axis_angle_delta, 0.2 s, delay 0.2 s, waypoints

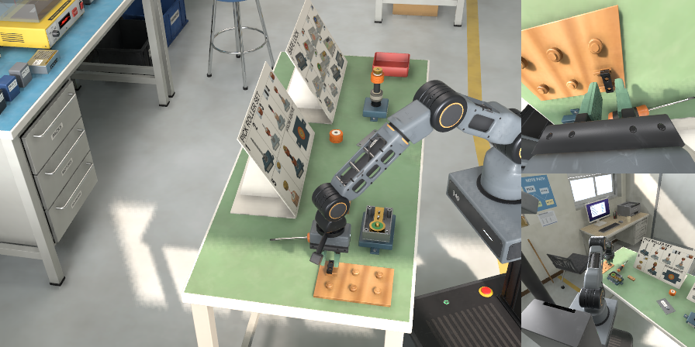R 602 78 872, 0 -1 -100, 87 -48 0, 24. Base. Camera 1055 1266 2142, -19 -77 -61, -96 28 -5

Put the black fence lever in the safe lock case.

position: 0.1 0.1 -2.2; rotation: 0.27 -0.93 0.26 0.9
base: 0.0 0.0 0.0
